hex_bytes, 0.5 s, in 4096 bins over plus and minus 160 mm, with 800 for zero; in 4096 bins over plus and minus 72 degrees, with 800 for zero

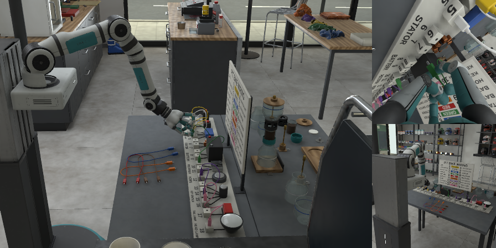R 48 921 1802, 80 59 -13, 57 -81 -13, 38, tips 0 28 100, 13 -2 143, 16 21 108, -16 21 108, -11 -2 142. Base. Camera 1022, 1 44 90, 100 -2 0

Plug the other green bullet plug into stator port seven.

8178118697EA80380FC1D800800800800800800800800800800800800800800800800800800
